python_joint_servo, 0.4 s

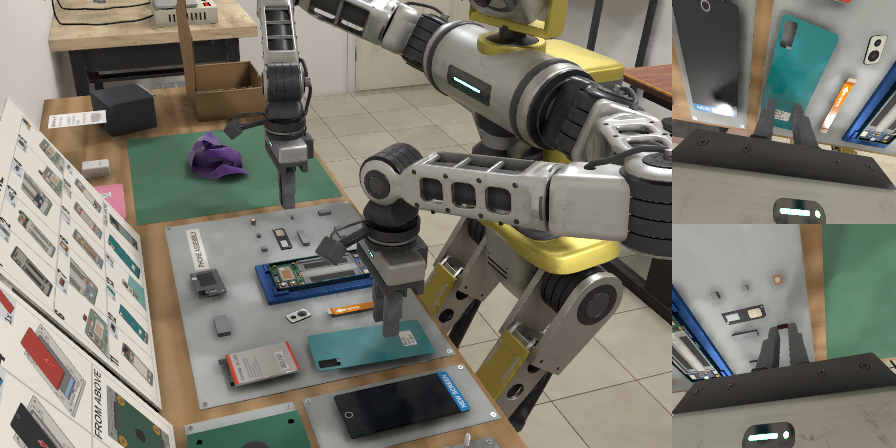R joints 118 38 -123 121 -79 66 -100, 363 -143 45, 0 0 -100, -9 -100 0, 13. L joints 108 61 -112 124 -86 80 -124, 359 233 49, 0 0 -100, -9 -100 0, 23. Torso joints 360. Base. Camera 694 854 596, -34 -80 -50, -92 39 0
right.servo_j([2.051, 0.665, -2.153, 2.115, -1.373, 1.156, -1.753])
right.gripper.move(0.013)
left.servo_j([1.893, 1.060, -1.958, 2.168, -1.497, 1.397, -2.161])
left.gripper.move(0.023)
torso.move(0.360)
base.move(0.000, 0.000, 0.000)

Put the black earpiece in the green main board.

right.servo_j([1.989, 0.392, -2.074, 1.878, -1.276, 1.155, -1.727])
right.gripper.move(0.011)
